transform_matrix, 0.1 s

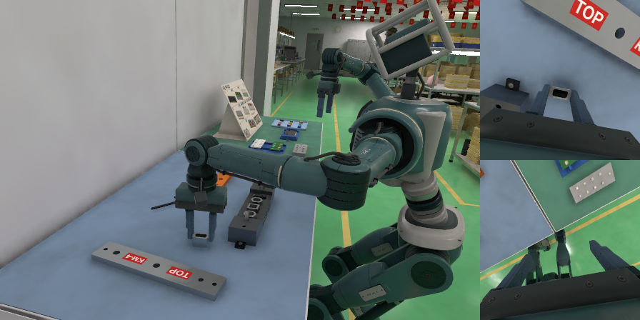R 317 -178 227, 0 0 -100, 0 -100 0, 110. L 373 552 29, -1 1 -100, 93 37 0, 39. Base. Camera -30 1109 458, 46 -83 -33, -86 -50 5
right matrix: 1.000 0.000 0.000 0.317 0.000 -1.000 0.000 -0.178 0.000 0.000 -1.000 0.227; gripper: 0.110
left matrix: -0.371 0.929 -0.007 0.373 0.929 0.371 0.008 0.552 0.010 -0.004 -1.000 0.029; gripper: 0.039
base: 0.000 0.000 0.000

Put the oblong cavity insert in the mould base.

left matrix: -0.371 0.928 -0.006 0.373 0.928 0.371 0.007 0.552 0.009 -0.003 -1.000 0.035; gripper: 0.029
